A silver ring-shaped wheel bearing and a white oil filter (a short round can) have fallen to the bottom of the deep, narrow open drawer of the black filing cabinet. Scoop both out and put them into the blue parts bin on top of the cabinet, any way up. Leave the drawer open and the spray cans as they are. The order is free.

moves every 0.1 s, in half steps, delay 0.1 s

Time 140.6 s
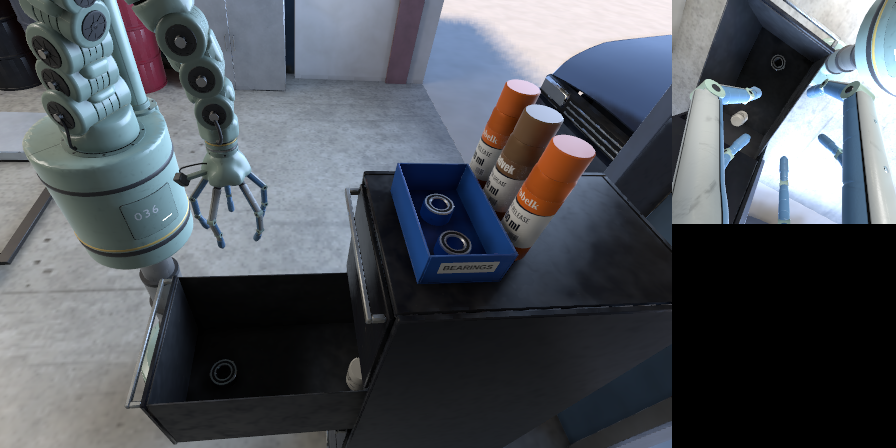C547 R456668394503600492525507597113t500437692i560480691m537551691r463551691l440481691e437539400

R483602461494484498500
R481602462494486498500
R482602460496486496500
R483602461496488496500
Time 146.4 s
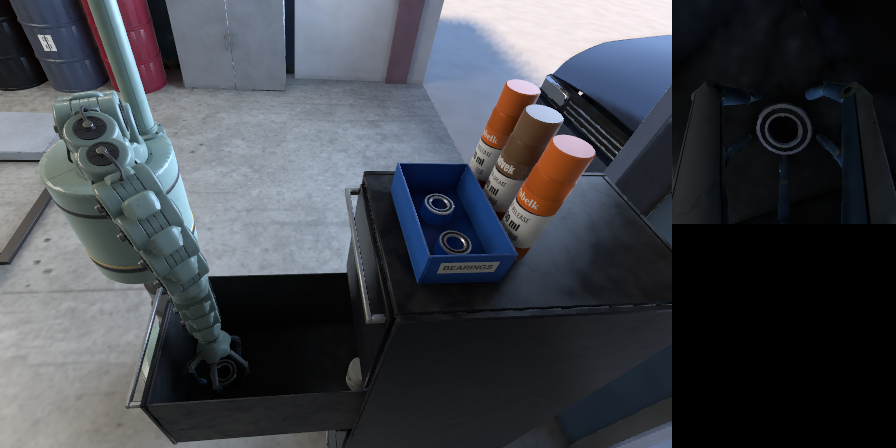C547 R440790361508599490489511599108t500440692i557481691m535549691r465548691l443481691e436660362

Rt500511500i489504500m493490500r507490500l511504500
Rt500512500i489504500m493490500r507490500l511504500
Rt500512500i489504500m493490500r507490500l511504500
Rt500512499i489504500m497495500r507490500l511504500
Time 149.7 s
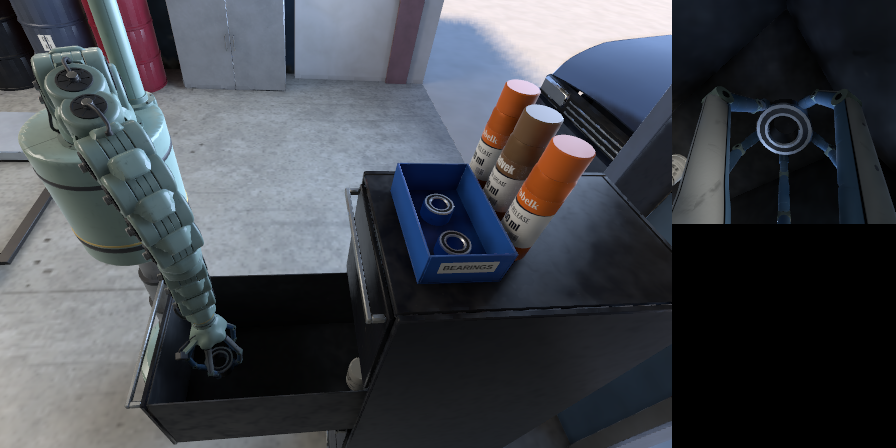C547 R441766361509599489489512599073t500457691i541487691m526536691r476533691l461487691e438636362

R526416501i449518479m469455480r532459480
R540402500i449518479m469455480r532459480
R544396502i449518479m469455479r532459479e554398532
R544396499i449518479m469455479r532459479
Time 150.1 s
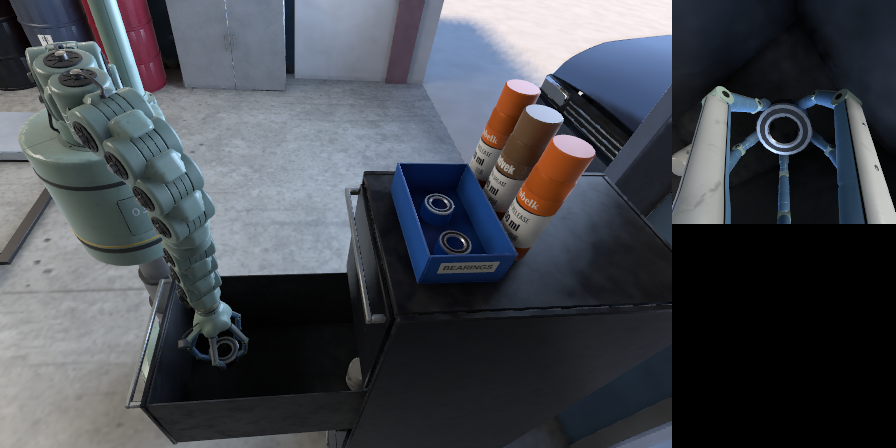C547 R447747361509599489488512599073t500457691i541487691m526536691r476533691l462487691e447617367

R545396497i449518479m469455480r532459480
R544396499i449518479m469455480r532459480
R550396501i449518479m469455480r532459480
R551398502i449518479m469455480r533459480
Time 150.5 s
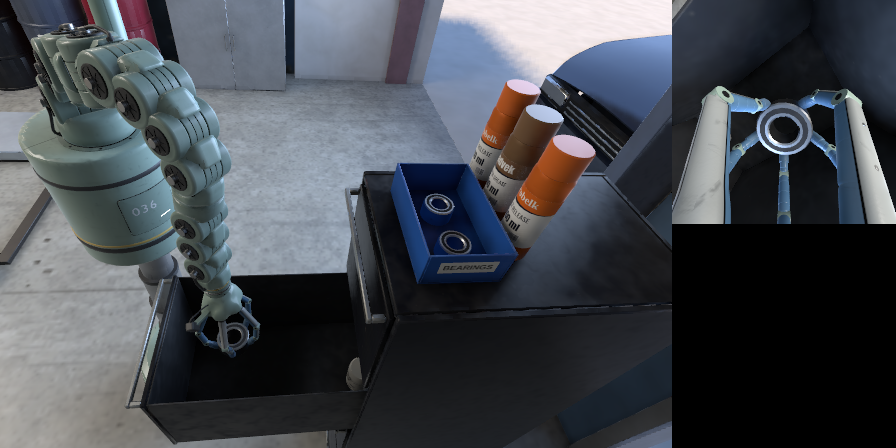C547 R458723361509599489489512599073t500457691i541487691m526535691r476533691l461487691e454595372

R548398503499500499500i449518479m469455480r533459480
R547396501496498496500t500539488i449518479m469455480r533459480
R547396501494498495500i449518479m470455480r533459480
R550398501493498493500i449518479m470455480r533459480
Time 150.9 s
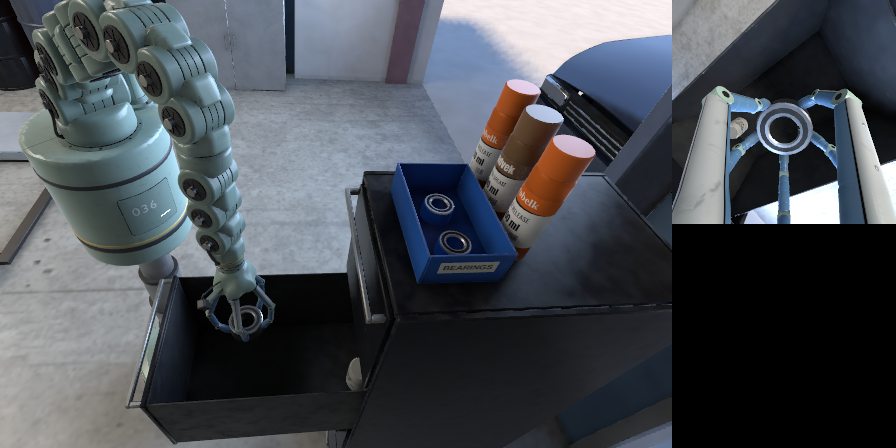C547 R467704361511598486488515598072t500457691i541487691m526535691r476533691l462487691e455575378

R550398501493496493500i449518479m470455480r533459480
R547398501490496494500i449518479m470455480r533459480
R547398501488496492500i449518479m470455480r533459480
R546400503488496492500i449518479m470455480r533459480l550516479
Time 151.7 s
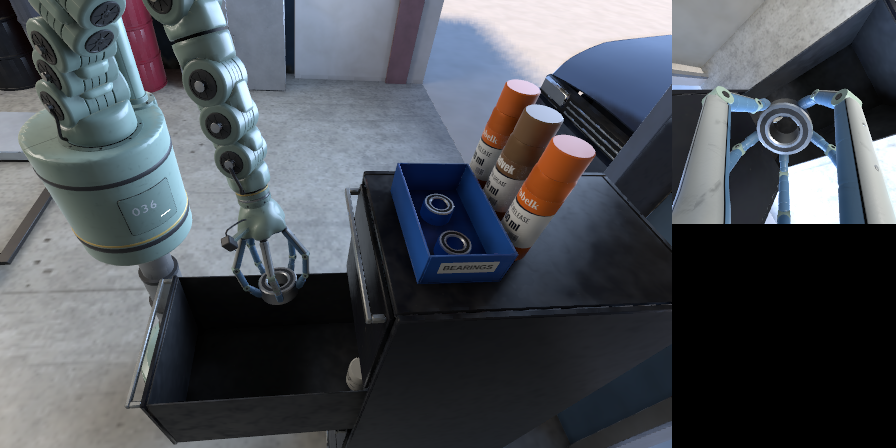C547 R487662361524593472486532594072t500457691i541487691m526535691r476533691l462488691e450542399

R550400501488496489500i449518479m470454480r533460480l550515479e485448551
R550400501487496491500i449518479m470454480r533460480l549515479e486450552
R548400503488496492500i449518479m470454480r533460480l549515479e487454545
R551400502490496491500i449518479m470454480r533460480l549515479e485456538
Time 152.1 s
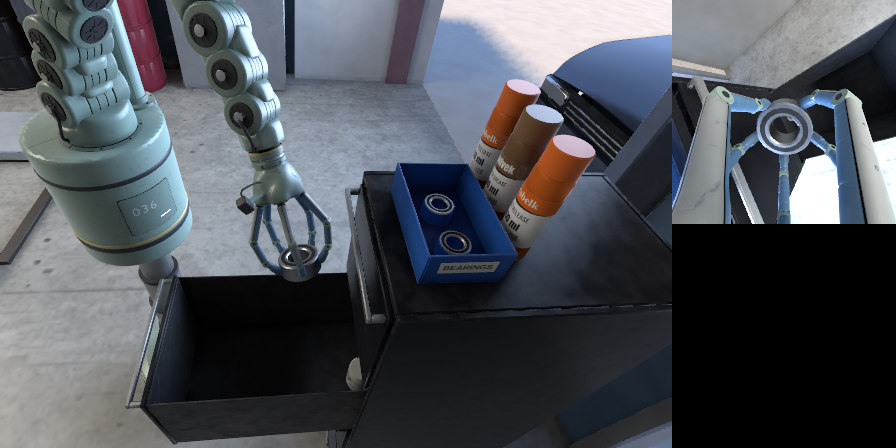C547 R498642361531588465486541590072t500457691i541487691m526536691r476533691l462488691e447532409

R552400501490496491500i448519479m470454480r533460480e488460535
R554402502490496491500i448519479m470454480r533460480e493466529
R558406503491498492500i448519479m470454480r533460480e500470521
R565410502491498492500i448519479m470454480r533460480
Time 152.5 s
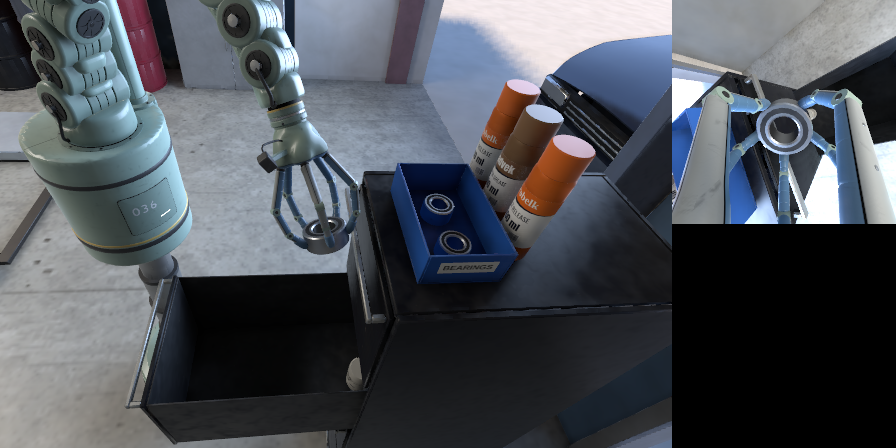C547 R510621361536584460486547587073t500457691i541487691m526536691r476533691l462488691e445524415

R572414500i448519479m470454480r533460480
R575420502i448519479m470454480r533460480l549515480
R587426502i448519479m470454480r533460480l549515480
R591438503498498496500i448519479m470454480r533460480l549515480
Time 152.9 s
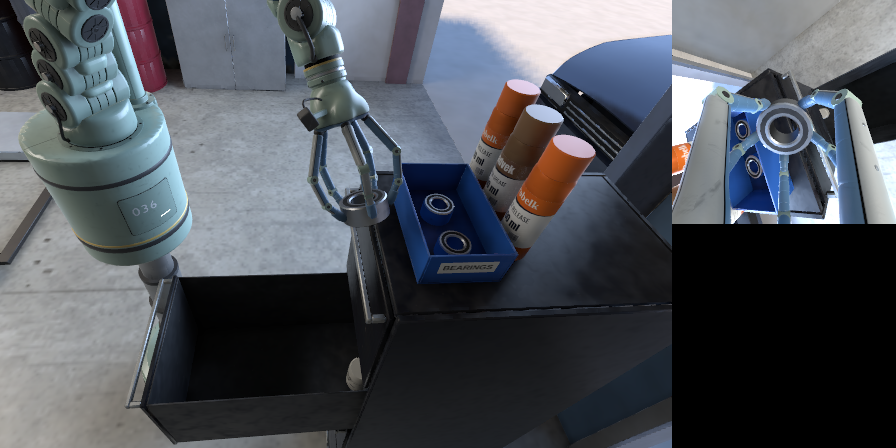C547 R526604361537583458487549586073t500457691i541487691m526536691r476533691l462488691e452522414

R591456503i448519479m470454480r533460480l549515480
R591464503i448519478m470454479r533460480l549515480
R584478502i448519478m470454479r533460480l549515480e560540484
R577490501i448519478m470454479r533460480l549515480e562546493
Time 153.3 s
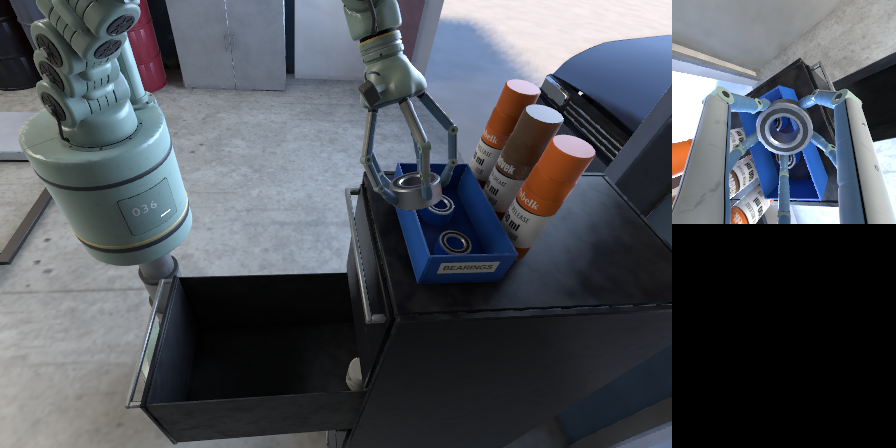C547 R547597362537583459486549586073t500457691i541487691m526536691r476533691l462488691e465530409

R564498503i448519478m470454479r533460480l549515480
R551498502496500496500i448519478m470453479r534460480l549515480
R537500501i448519478m470453479r534461480l549515480
R521500500i448519478m470453479r534461480l548515480
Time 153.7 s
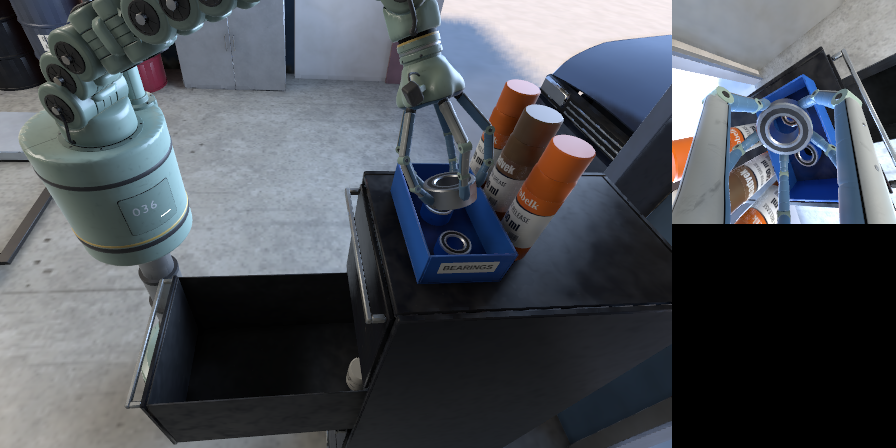C547 R556597362538582458487550586072t500457691i541487691m526536691r476533691l462488691e477542409

R507500501i448519478m470453479r534461480
Ri448519478m470453479r534461480l548515480
Ri448519478m470453479r534461480l548515480
Ri448519478m470453479r534461480l548515480
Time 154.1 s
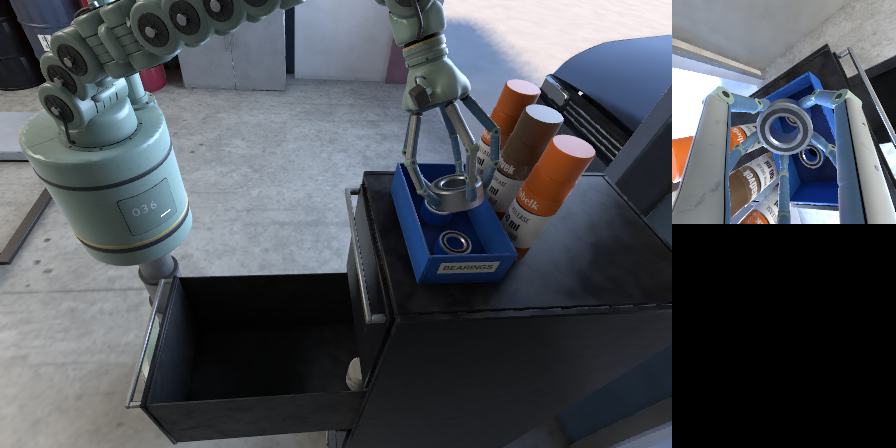C547 R557598362539582457487551585072t500457691i541487691m526536691r476533691l462488691e478544409

R508504499i447519478m470453479r534461480l548515480
R522516496500500497500i447519478m470453479r534461480l548515480
R535538494498500496500i448519478m470453479r534461480l548515480
R534552495i448519478m470453479r534461480l548515480e523554504
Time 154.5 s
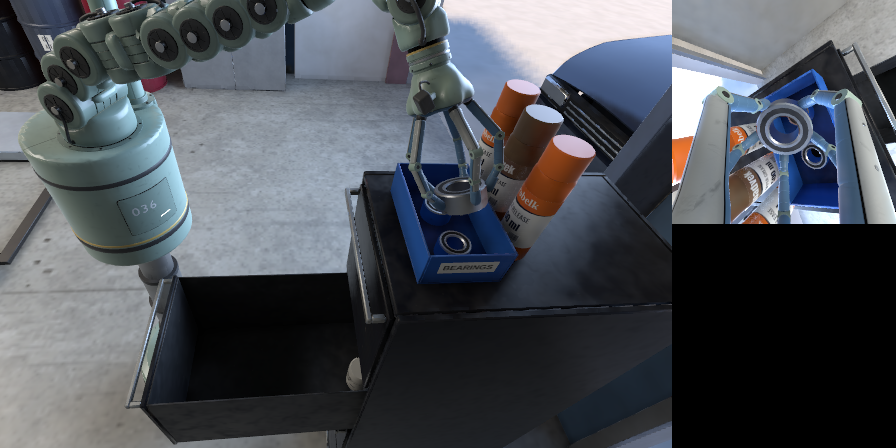C547 R562602362540581458488551585072t500457691i541487691m526536691r476533691l462488691e482553408

R521550497i447519478m470453479r534461480l548515480e519540503
R508542499501502501500i447519477m470453479r534461480l548515480e509530502
R503534497i447519477m470453479r534461480l548515480e507526495
R500522500501500501500i448519478m470453479r534461480l548515480e505524491
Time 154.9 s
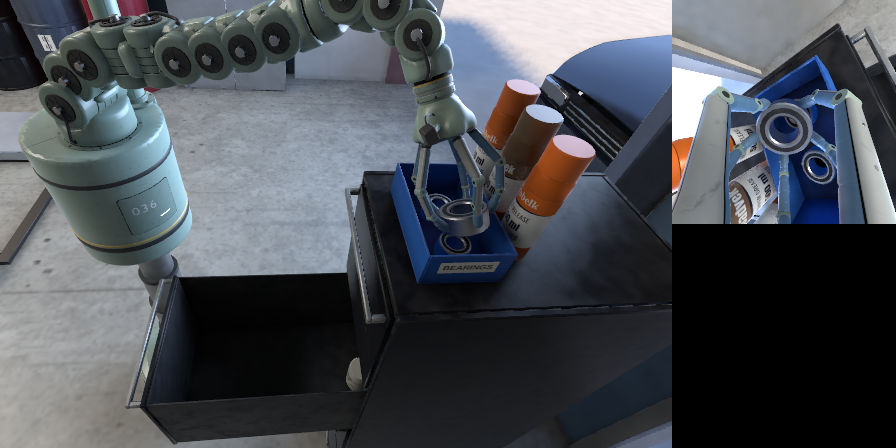C547 R565612361539582457488550586072t500457691i541487691m526536691r476533691l462488691e485561408

R496510502i448519478m470453479r534461480l548515480e504518490
R497502503i447519478m470453479r534461480l548515480e502506494
Ri447519477m470453479r534461480l548515480e501500496
Ri448519478m470453479r534461480l548515480e501498499
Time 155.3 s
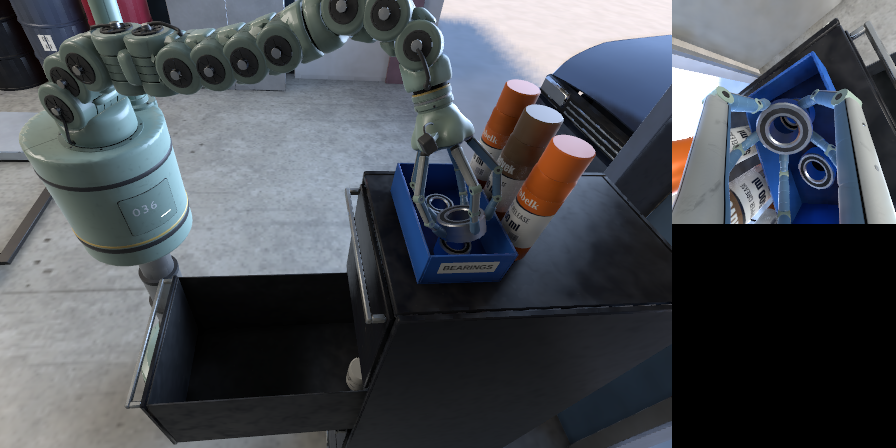C547 R564614361539582458488550586072t500457691i541487691m526536691r476533691l462488691e485563407

Ri448519478m470452479r534461480l548515480e501498499
Ri447519477m470452478r534461480l548515480e501496501
R499496501i447520477m470452478r534461480l548514480e503496503
Ri448519478m470452479r534461481l548514481e503498503
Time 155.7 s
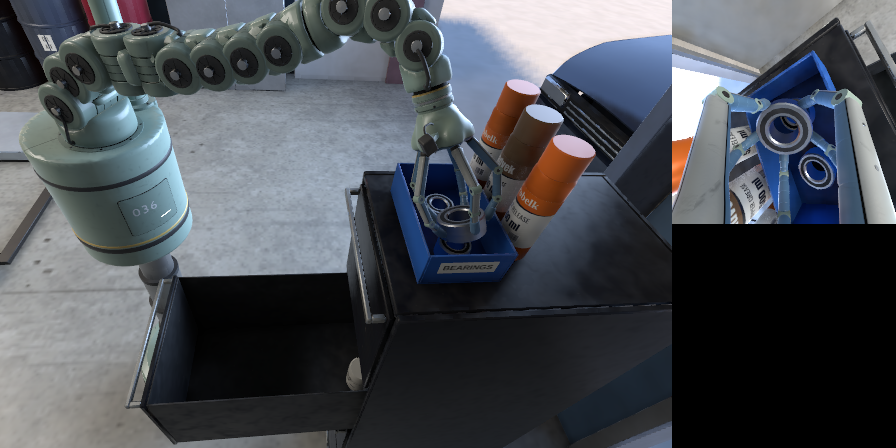C547 R564614361539582458488550586072t500457691i541487691m526535691r476533691l462488691e485563407

R497496503500500500500i448519478m470452479r534461481l548514481e503498500
R499496501i447520477m470452478r534462480l548514480e501496501
Ri447520477m470452478r534462480l548514480e501496501
R499496501i448519477m470452478r534462480l548514480
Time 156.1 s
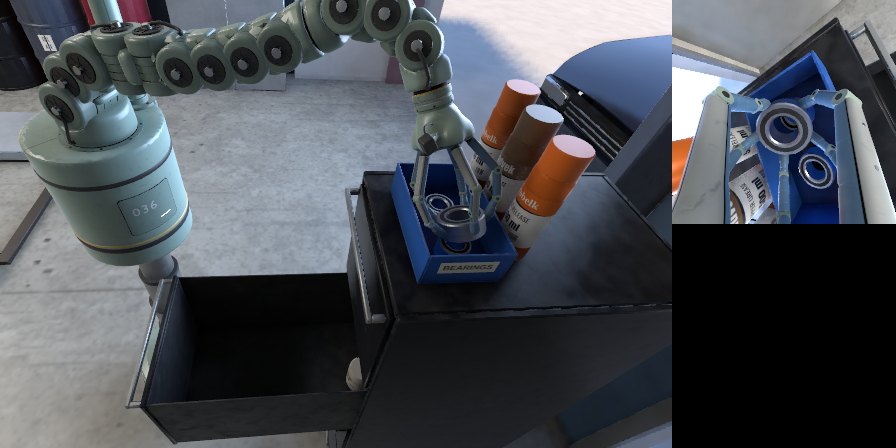C547 R564614361539582458488550586072t500457691i541487691m526535691r476533691l462488691e486563407

Ri448519478m470452479r534462481l547514481
Ri448519478m470453479r534462481l547514481
Rt501538488i448519478m470452479r534462481l547514481
R499500501t500535490i452518481m473456482r531465483l543513483
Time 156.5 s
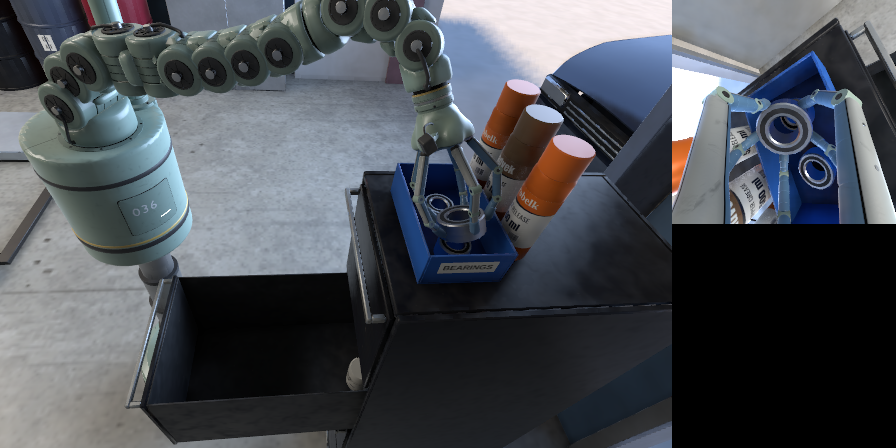C547 R564614361539582458488550586073t500457691i541487691m526535691r476533691l462488691e486564407

R500498500t500516497i477509495m487479495r515484495l520506495e502492504
Rt500499500i500500501m500500501r500500501l500500501e502484507
Ri501500500m500501500r499501500l499500500
R497494503t500499500i501500500m501501500l499500500
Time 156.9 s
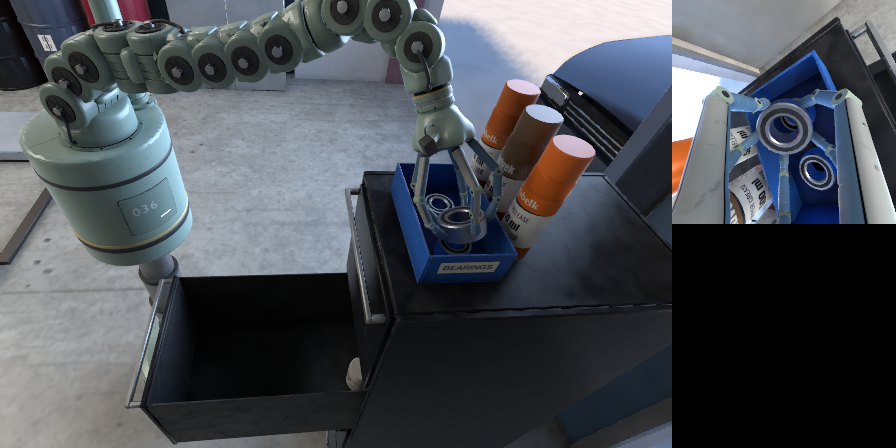C547 R564614361539582458488550586078t500456691i543486692m528539692r475535692l460487692e486563408

Rt500498500i501500499r500501499l499500499
Rt500495500i504499500m502502500r497505500l494498500
Rt500490500i509497500m505507500r493509500l489496500
Rt500487500i513496500m508511500r491512500l485495500
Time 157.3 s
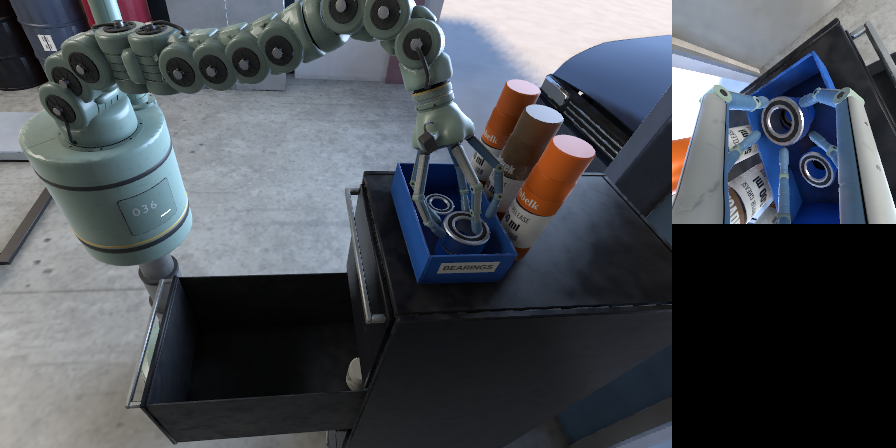C547 R564613361539582458488550586092t500447691i550484692m531543692r470541691l451484691e486564408

Rt500484500i516495500m510514500r490514500l484495500
Rt500484500i516495500m510514500r490514500l484495500
Rt500489500r493510500l489496500
Rl494498500
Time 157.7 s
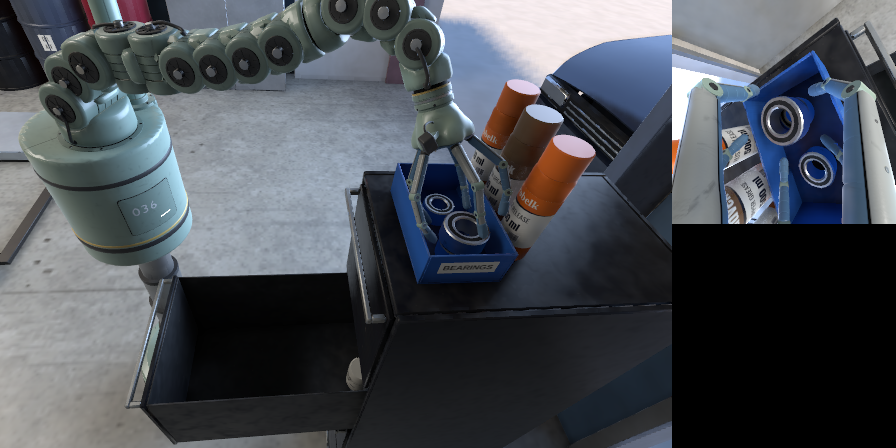C547 R564614361539582458488550586130t500429691i566479692m542558692r458557691l433478691e486564408

Ri503499500
Ri504499500
hold
Ri505499499
R498482506
R497456516500500497500i505498499e484446518
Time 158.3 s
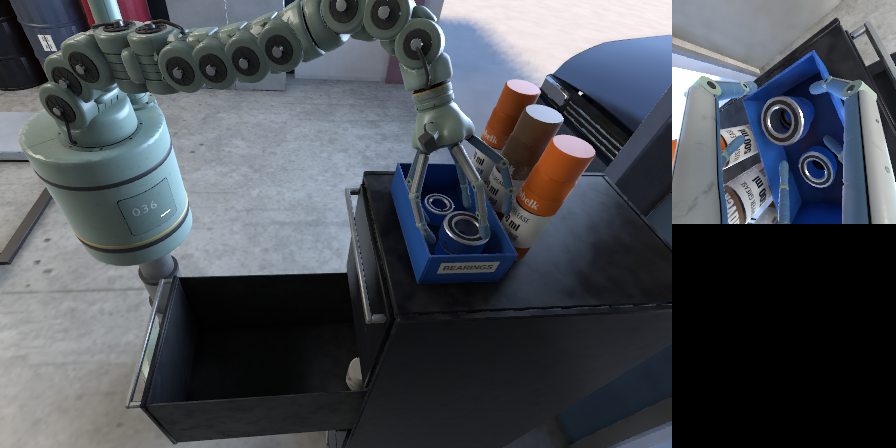C547 R564613361539582458488550586131t500428691i566478692m542558692r458558691l432478692e485562408

R489428530498500496500e483436525
R477414541499500499500i499500500e483440528
R474430536501500501500i498501500e470434519
R466464521e459426501
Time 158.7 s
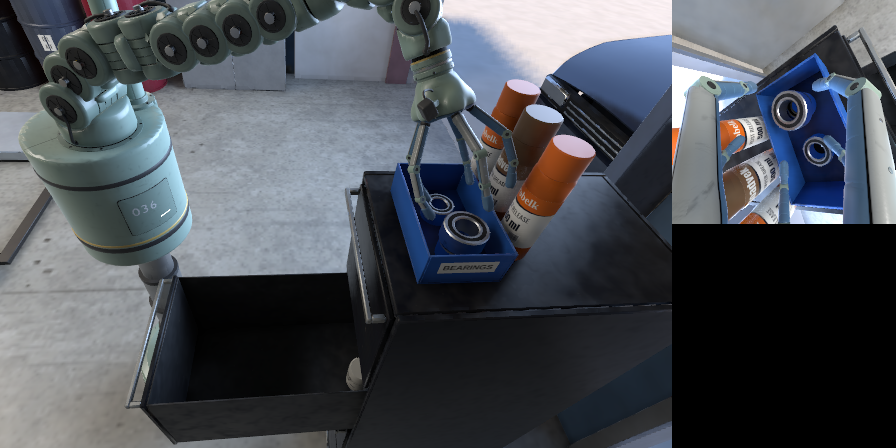C547 R562598368541581457488551585131t500428691i570477691m542558692r458558691l432478692e481547413

R462488509e456434496
R462492504503502503500e462452498
R468490509e466462502
R468490509e469466505
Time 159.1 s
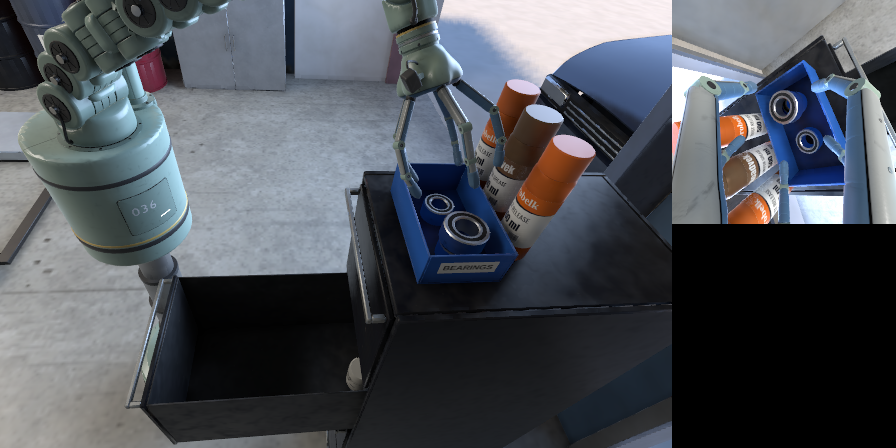C547 R554595370539582458489550586132t500428691i569478691m542558692r458558691l432478692e471535414

R459496507504502501500e466466505
R444498506507504501500e450456509
R423510509511506502500
R411520504513508501500
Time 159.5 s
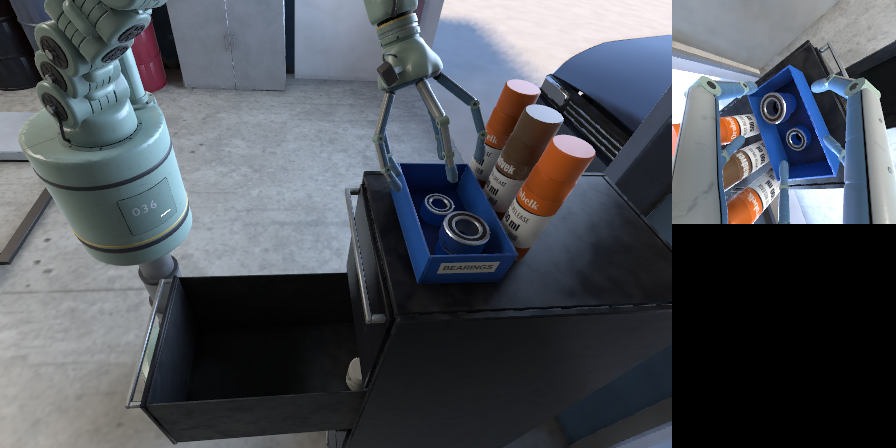C547 R542596372539583460491546588132t500428691i569478691m542558692r458558691l432478692e461525416

R406536500514508502500
R410554493517510502500
R411566489517510502500
R414572486518512500500
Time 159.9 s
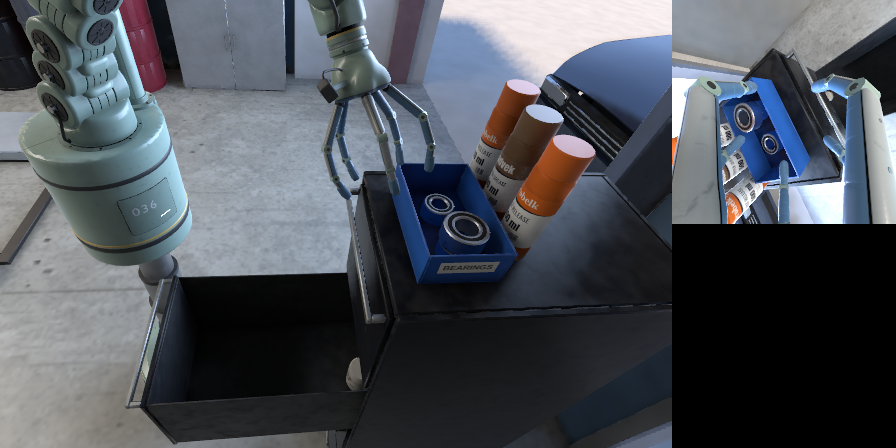C547 R525604371538586466497538593132t500428691i569478691m542558692r458558691l432478692e448519415

R417574483520512502500
R422578479520512502500
R426586478520512502500
R435588477518512500500
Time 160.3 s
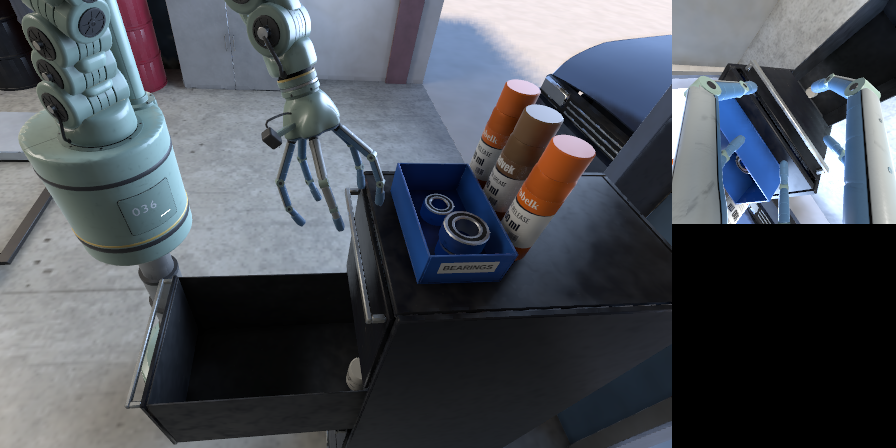C547 R506623367536590476506523597132t500428691i569478691m542558692r458558691l432478692e440521405

R442592478518512497500
R452600479518512500500
R468606479517510499500
R483610480514510499500
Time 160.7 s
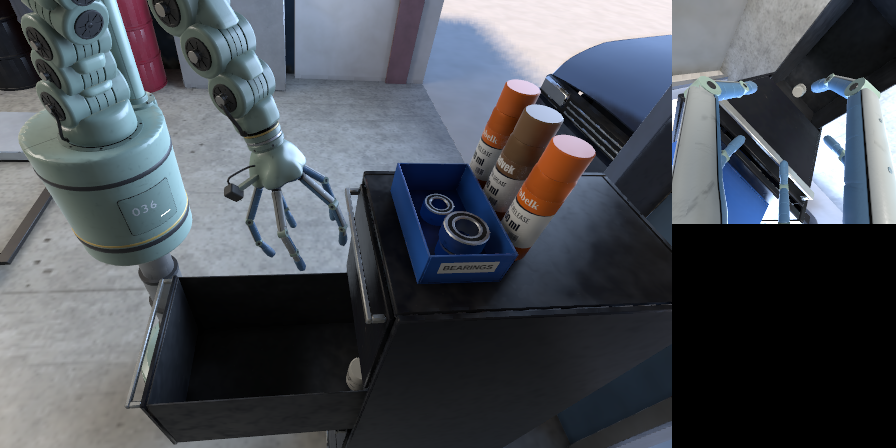C547 R497641364535592484513512598132t500428691i569478691m542558692r458558691l432478692e438531390

R497610482514510499500
R513610485511508499500
R529608485507506498500
R542604489504504498500
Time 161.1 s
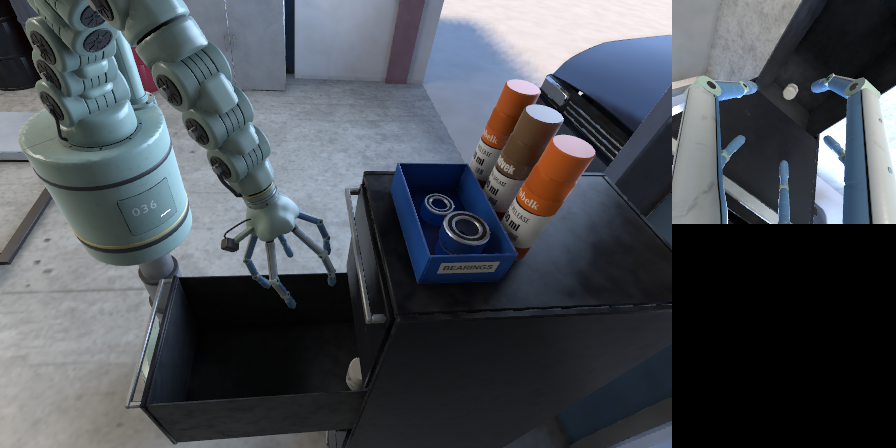C547 R498667360534594492519501598132t500428691i569478691m542558692r458558691l432478692e445549377

R552600490
R553592494
R555578495
R541554499
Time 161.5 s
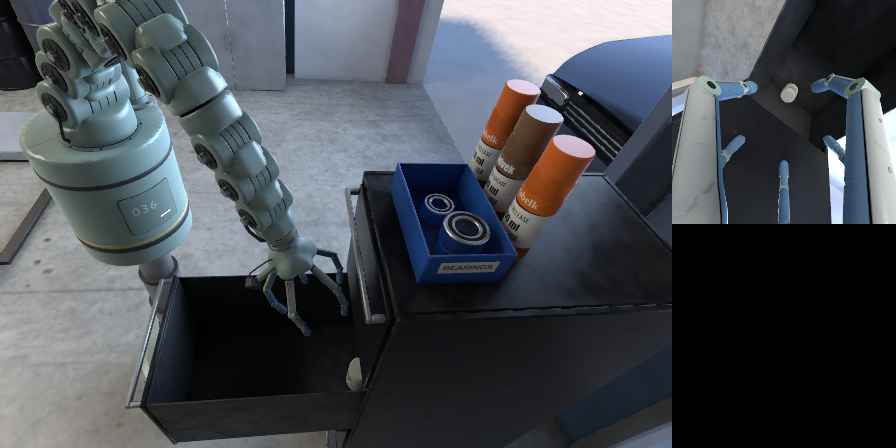C547 R507685359534594494520499598132t500428691i569478691m542558692r458558691l432478692e456568374

R523524499
R508502499
hold
hold
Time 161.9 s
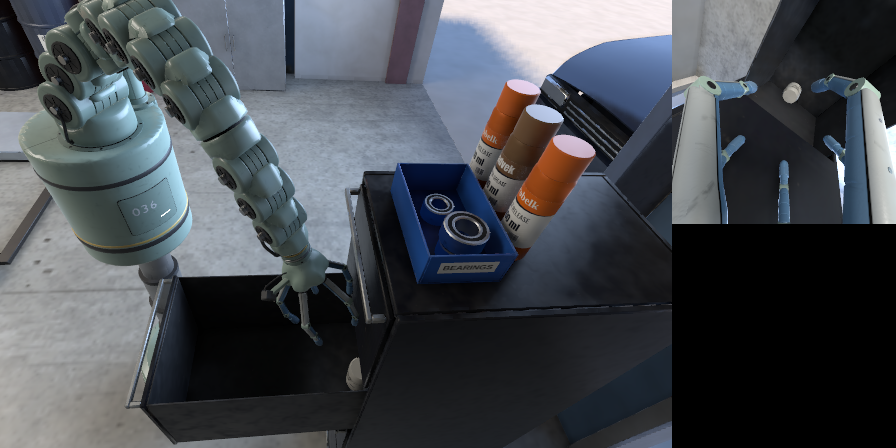C547 R511690358535593493520500598132t500428691i569478691m542558692r458558691l432478692e458571375

hold
R500504500
R500514500e500514500
R500524500e501522499
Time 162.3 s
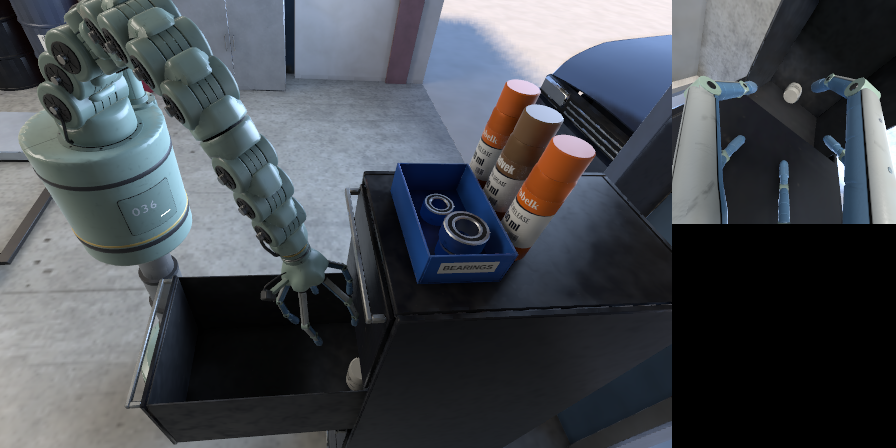C547 R511691358535593492520500598132t500428691i569478691m542558692r458558691l432478692e458572375

R500532500e501530499
R501538501e497540500
R507544507e497550500
R503556503e500558500
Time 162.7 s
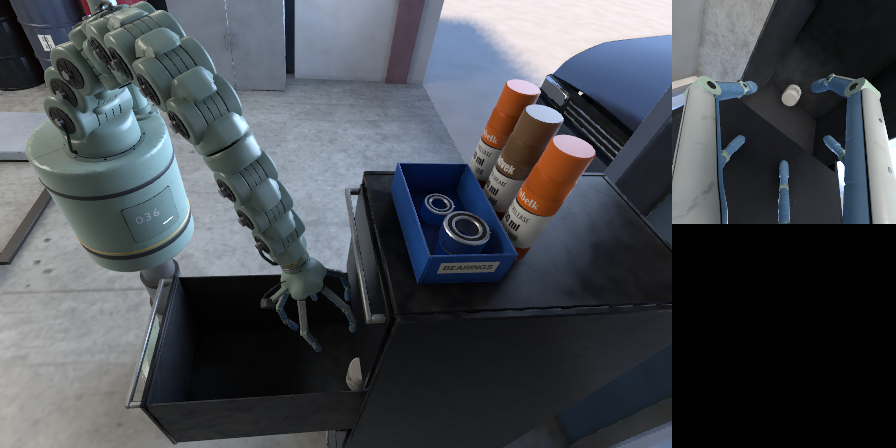C547 R511699359535593492520500598132t500428691i569478691m542558692r458558691l432478692e459581375

R500558497e501556499
R500552500e501552499
R501546501e499546499
R500544500e499546499
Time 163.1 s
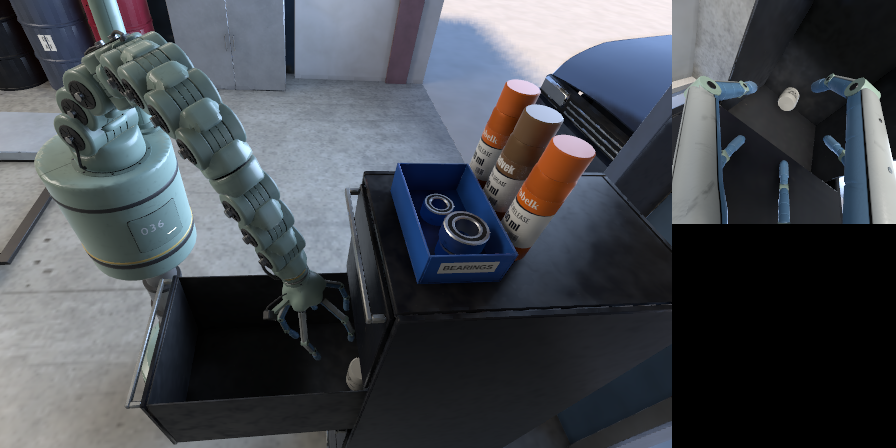C547 R511711358535593492520500598132t500428691i569478691m542558692r458558691l432478692e459592375

R499548499e499550499
R500550500e499550499
R501548501e500548500
R500546500e500546500
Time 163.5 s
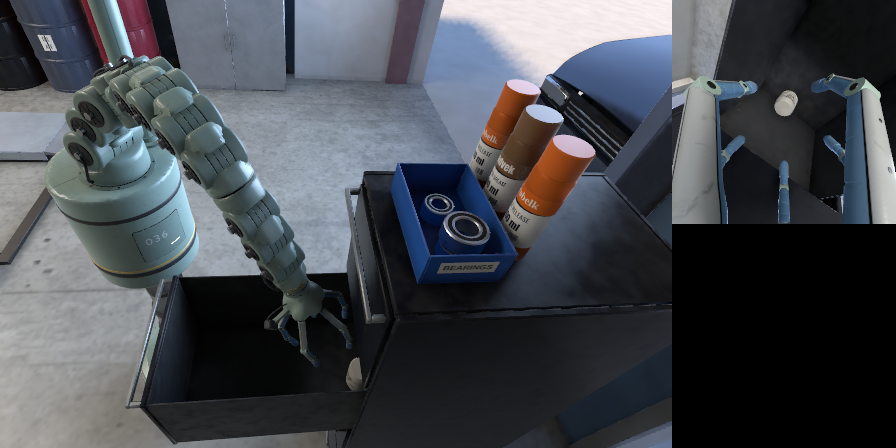C547 R511721358535593492520500598132t500428691i569478691m542558692r458558691l432478692e459602375

R500546500e499546499
R500546500e499546499
R500546500e499546499
R500548500e499548499
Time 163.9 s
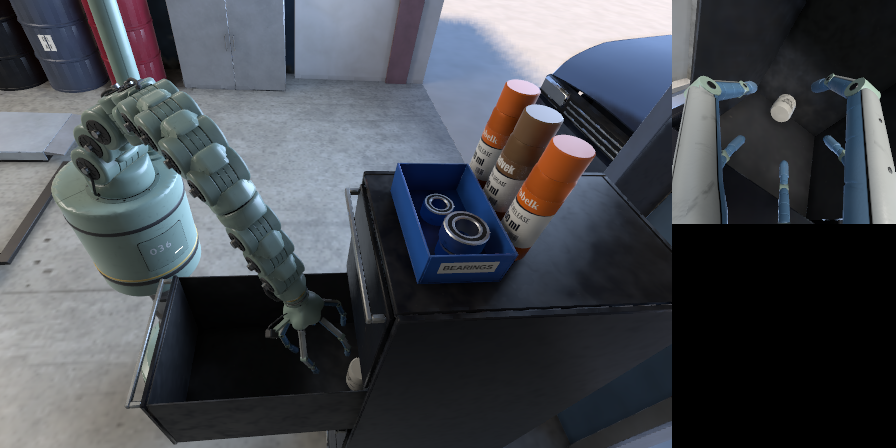C547 R511730358535593492520501598132t500428691i569478691m542558692r458558691l432478692e459612375

R500548500e499548499
R500546500e499548499
R500548500e499548499
R500548500e499548499
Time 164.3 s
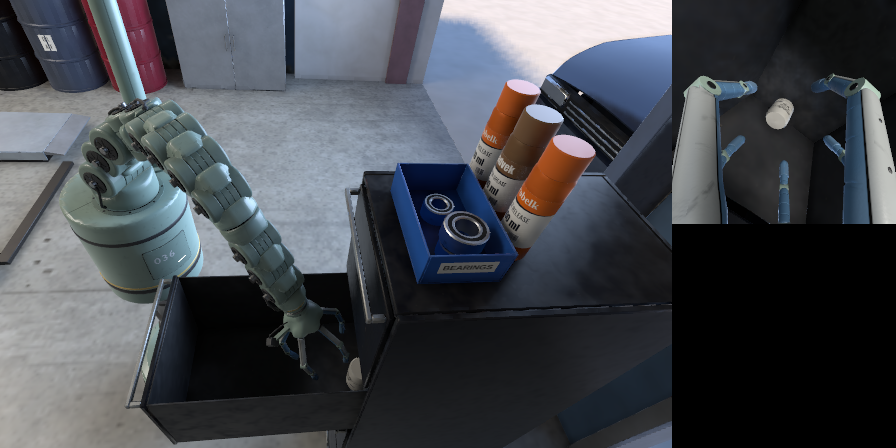C547 R511741358535593492520500598132t500428691i569478691m542558692r458558691l432478692e459622375

R500548500e499548499
R500546500e499546499
R500542500e499542499
R500534500e497536500
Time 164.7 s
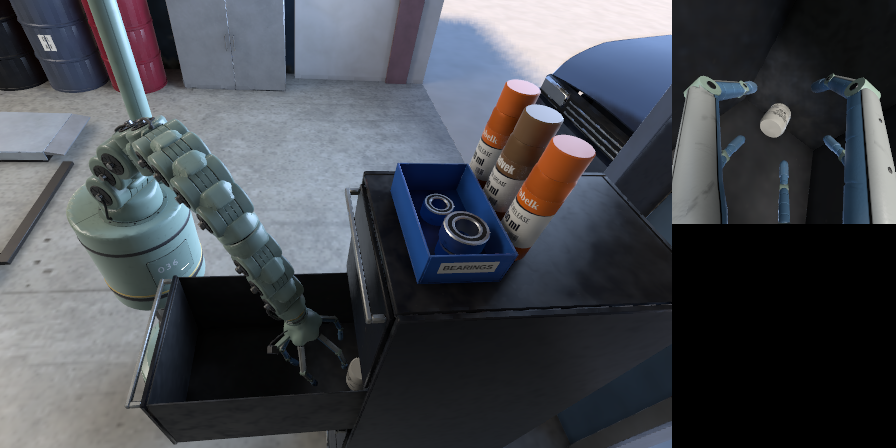C547 R511750358535593492520500598132t500428691i569478691m542558692r458558691l432478692e459631375

R500524500
R500514500
hold
Re497504500
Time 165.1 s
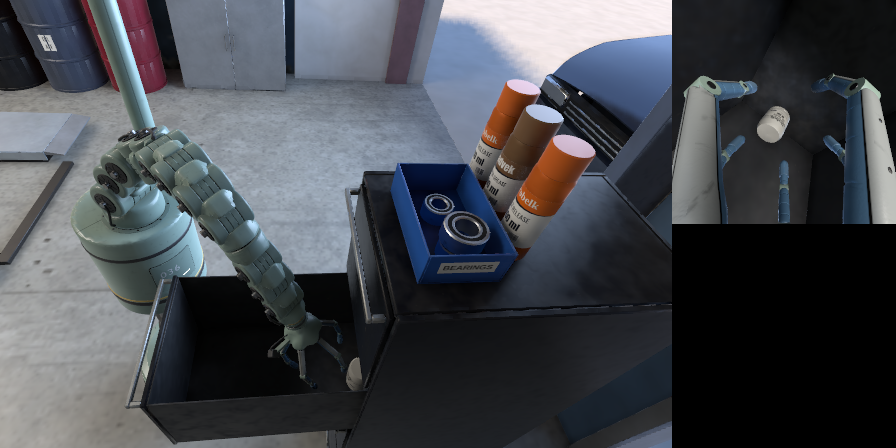C547 R511753358535593492520500598132t500428691i569478691m542558692r458558691l432478692e459635375

hold
hold
hold
R527508503t500498500i501500500m501501500r499502500l498499500
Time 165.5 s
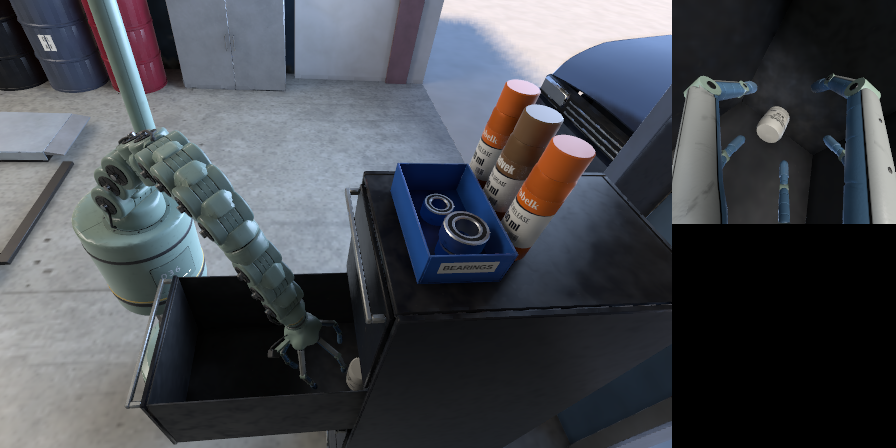C547 R511753358535593492520501598132t500428691i569478691m542558692r458558691l432478692e458635375

R554516505i502499500
R573522505500500500500t500498500l498499500
R577526507
R578530505500500500500
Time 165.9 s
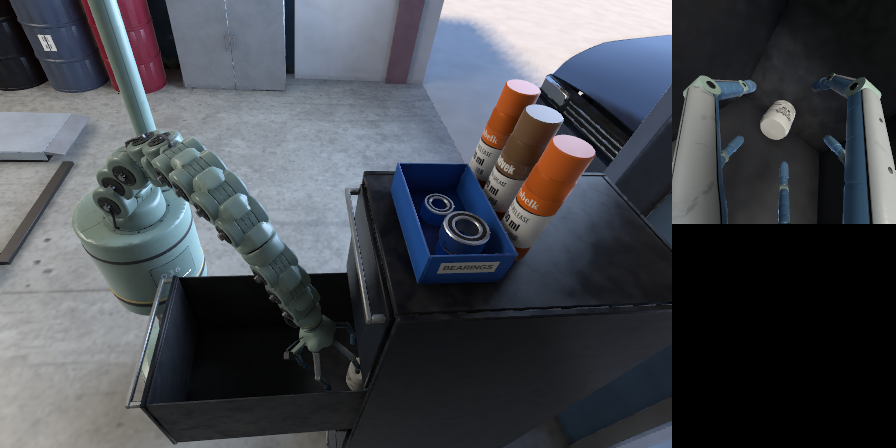C547 R524757359535594493520499598135t500426691i571477691m543559692r457559691l430477692e468643380

R573538505
R549558505
R524572506
R510572501
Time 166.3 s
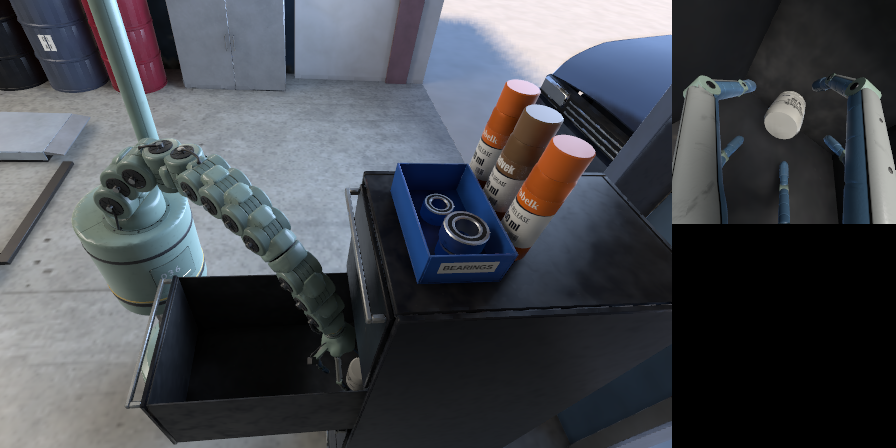C547 R536768360534594494520500598135t500426691i571477691m543559692r457559691l430477692e477658385

R500566500500502497500
R500548500
R499536501
R499518501
